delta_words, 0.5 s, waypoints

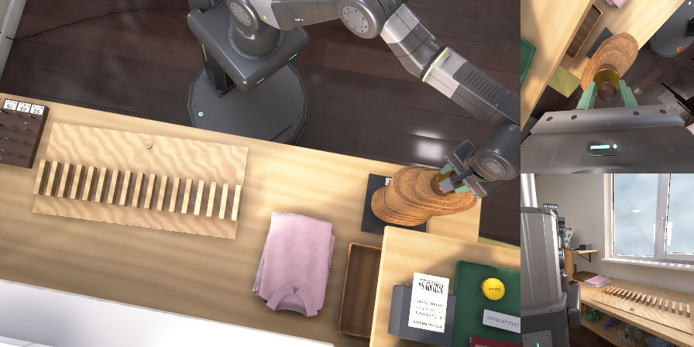R 439 1022 212, 0 100 0, -56 0 83, 41. Base. Camera 1478, 1 98 21, 100 -1 0

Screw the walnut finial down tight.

R right 0 ccw 61 B500500500
